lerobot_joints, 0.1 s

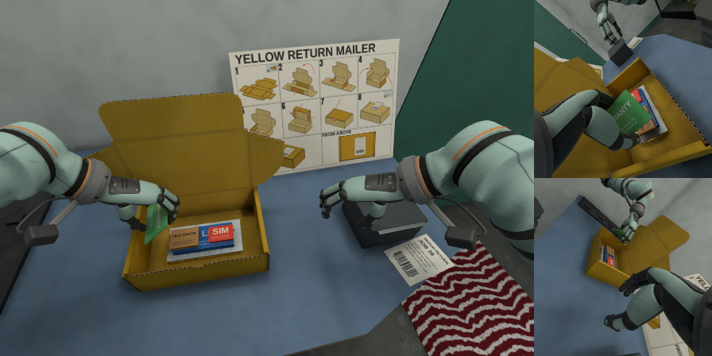R joints 44 51 -12 129 111 -97 23, 427 -130 929, 4 13 -99, 34 93 14, 45, tips 12 11 104, 17 68 106, 4 68 105. L joints 45 74 -23 127 114 -80 13, 432 197 908, 0 1 -100, -41 91 1, 32, tips 13 -16 104, 18 -61 105, 3 -60 105. Torso joints 172. Base. Head 0 35. Camera 195 1 1285, 67 0 -74, 0 -100 0
{"right_j1.pos": 43.6, "right_j2.pos": 50.8, "right_j3.pos": -12.5, "right_j4.pos": 128.8, "right_j5.pos": 111.0, "right_j6.pos": -97.1, "right_j7.pos": 22.6, "right_grip.pos": 56, "right_thumb_x.pos": 12.3, "right_thumb_y.pos": 10.6, "right_thumb_z.pos": 104.5, "right_index_x.pos": 17.2, "right_index_y.pos": 68.2, "right_index_z.pos": 105.5, "right_middle_x.pos": 3.8, "right_middle_y.pos": 68.4, "right_middle_z.pos": 105.0, "left_j1.pos": 44.9, "left_j2.pos": 74.0, "left_j3.pos": -23.0, "left_j4.pos": 126.8, "left_j5.pos": 113.5, "left_j6.pos": -79.7, "left_j7.pos": 12.8, "left_grip.pos": 40, "left_thumb_x.pos": 13.1, "left_thumb_y.pos": -15.5, "left_thumb_z.pos": 104.4, "left_index_x.pos": 18.0, "left_index_y.pos": -60.7, "left_index_z.pos": 105.1, "left_middle_x.pos": 3.2, "left_middle_y.pos": -60.5, "left_middle_z.pos": 104.7, "t1.pos": 171.8, "forward.pos": 0.0, "left.pos": 0.0, "turn_left.pos": 0.0, "pan.pos": 0.1, "tilt.pos": 35.1}

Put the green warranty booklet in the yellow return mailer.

{"right_j1.pos": 43.5, "right_j2.pos": 50.8, "right_j3.pos": -12.4, "right_j4.pos": 128.9, "right_j5.pos": 111.0, "right_j6.pos": -97.1, "right_j7.pos": 22.5, "right_grip.pos": 55, "right_thumb_x.pos": 12.4, "right_thumb_y.pos": 11.5, "right_thumb_z.pos": 104.6, "right_index_x.pos": 17.2, "right_index_y.pos": 68.6, "right_index_z.pos": 105.2, "right_middle_x.pos": 3.9, "right_middle_y.pos": 68.4, "right_middle_z.pos": 105.0, "left_j1.pos": 53.6, "left_j2.pos": 66.7, "left_j3.pos": -30.9, "left_j4.pos": 126.6, "left_j5.pos": 107.2, "left_j6.pos": -81.6, "left_j7.pos": 21.8, "left_grip.pos": 39, "left_thumb_x.pos": 13.5, "left_thumb_y.pos": -17.3, "left_thumb_z.pos": 104.0, "left_index_x.pos": 18.0, "left_index_y.pos": -60.2, "left_index_z.pos": 105.1, "left_middle_x.pos": 3.2, "left_middle_y.pos": -60.5, "left_middle_z.pos": 104.7, "t1.pos": 171.8, "forward.pos": 0.0, "left.pos": 0.0, "turn_left.pos": 0.0, "pan.pos": 0.1, "tilt.pos": 35.1}
